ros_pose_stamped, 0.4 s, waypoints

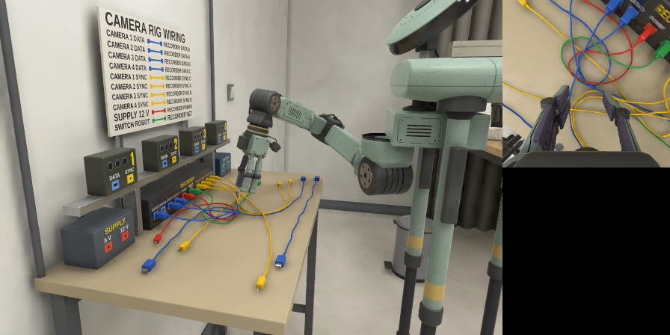R 614 35 92, 21 17 -96, 65 -76 1, 56. Base. Camera 336 999 381, 25 -94 -23, -97 -26 0
pose: {position: {x: 0.6140, y: 0.0346, z: 0.0921}, orientation: {x: -0.930, y: -0.341, z: -0.128, w: 0.043}}
gripper: {position: 0.0562}
base: {forward: 0.0000, left: 0.0000, turn_left: 0.000}

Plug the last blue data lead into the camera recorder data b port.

pose: {position: {x: 0.5447, y: 0.1665, z: 0.0892}, orientation: {x: -0.842, y: -0.521, z: -0.117, w: 0.074}}
